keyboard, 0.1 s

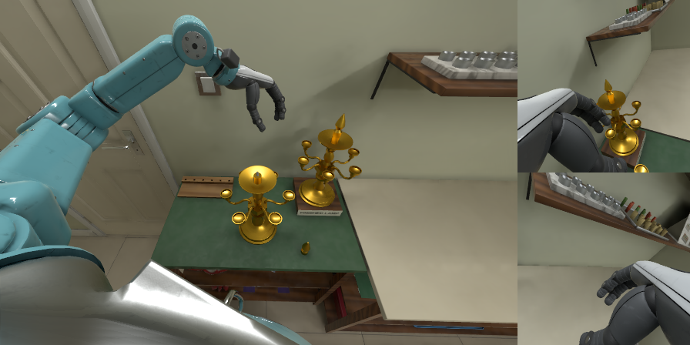R 486 197 172, -8 99 10, 76 0 65, 52, tips 15 13 124, 24 80 125, 6 80 125. L 28 250 418, 33 90 -27, -67 2 -74, 50, tips 15 -15 124, 24 -79 125, 6 -79 125. Base. Camera 780, 0 72 69, 100 0 0

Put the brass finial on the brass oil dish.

R> x1 L> d9 f21 s5 i1 q1 j1
